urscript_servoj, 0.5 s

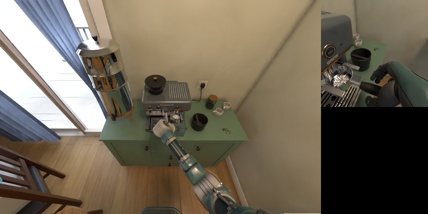R joints 21 5 -36 83 -32 -97 130, 571 -116 930, 50 -3 -86, -3 -100 1, 38, tips 15 20 125, 24 73 126, 7 73 125, -10 41 64, -21 39 58. Torso joints 883. Base. Head 0 47. Camera 133 -2 1604, 68 0 -73, 0 -100 0
servoj([0.3600, 0.0891, -0.6251, 1.4472, -0.5507, -1.6918, 2.2775])
rq_move(154)
set_thumb([0.015, 0.020, 0.125])
set_index([0.024, 0.073, 0.126])
set_middle([0.007, 0.073, 0.125])
set_ring([-0.010, 0.041, 0.064])
set_little([-0.021, 0.039, 0.058])
set_torso([0.883])
set_base([0.000, 0.000, 0.0000])
set_head([0.0016, 0.8198])

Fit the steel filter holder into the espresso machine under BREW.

servoj([0.2611, 0.1346, -0.6771, 1.5335, -0.6218, -1.6384, 2.4028])
set_thumb([0.014, 0.021, 0.125])
set_index([0.023, 0.073, 0.126])
set_middle([0.007, 0.073, 0.126])
set_ring([-0.010, 0.041, 0.065])
set_little([-0.021, 0.039, 0.059])
set_base([0.000, 0.000, -0.0005])
